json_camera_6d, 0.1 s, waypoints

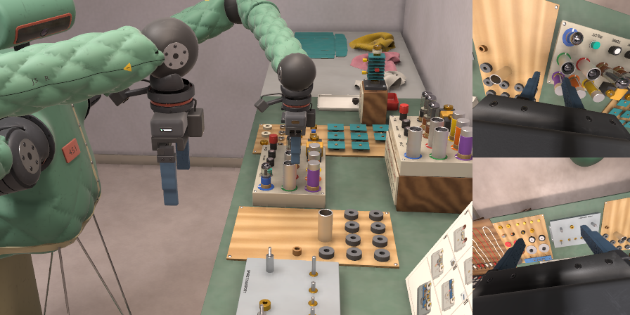R -92 33 986, 3 90 42, 7 -43 90, 110. L 146 -8 1536, 3 90 43, 13 -43 90, 44. Base. Camera 793, -3 -91 -42
{"right": {"position": [-0.092, 0.033, 0.986], "rotation": [-0.997, -0.007, 0.079, 0.074, -0.425, 0.902], "gripper": 0.110}, "left": {"position": [0.146, -0.008, 1.536], "rotation": [-0.992, -0.024, 0.127, 0.126, -0.426, 0.896], "gripper": 0.044}, "base": [0.000, 0.000, 0.000]}

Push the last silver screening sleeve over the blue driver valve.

{"right": {"position": [-0.091, 0.035, 0.986], "rotation": [-0.997, -0.007, 0.079, 0.075, -0.425, 0.902], "gripper": 0.110}, "left": {"position": [0.173, 0.030, 1.469], "rotation": [-0.992, -0.025, 0.123, 0.122, -0.430, 0.895], "gripper": 0.044}, "base": [0.000, 0.000, 0.001]}
